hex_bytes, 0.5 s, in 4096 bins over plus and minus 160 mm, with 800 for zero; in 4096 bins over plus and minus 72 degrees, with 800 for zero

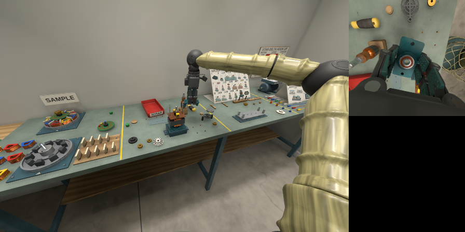R 107 310 664, 0 100 0, 0 0 -100, 48. Base. Head -15 33. Camera 478, 0 54 84, 100 0 0

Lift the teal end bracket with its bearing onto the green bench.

8F0705D218007FD919A9B800800800800800
